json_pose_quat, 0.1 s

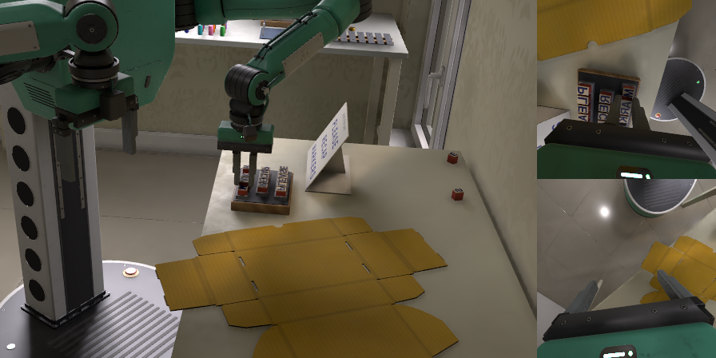R 456 -351 275, 0 0 -100, 0 100 0, 110. L 414 71 58, 2 -1 -100, -86 -52 -1, 19. Base. Camera 1194 -989 754, -50 73 -47, 81 58 6
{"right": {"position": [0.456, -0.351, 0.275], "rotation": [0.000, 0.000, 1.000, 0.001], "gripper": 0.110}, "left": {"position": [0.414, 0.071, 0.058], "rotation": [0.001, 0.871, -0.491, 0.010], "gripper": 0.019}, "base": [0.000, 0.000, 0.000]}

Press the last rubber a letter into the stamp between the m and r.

{"right": {"position": [0.459, -0.352, 0.274], "rotation": [-0.002, 0.000, 1.000, 0.001]}, "left": {"position": [0.414, 0.072, 0.044], "rotation": [0.003, 0.872, -0.489, 0.002], "gripper": 0.000}}
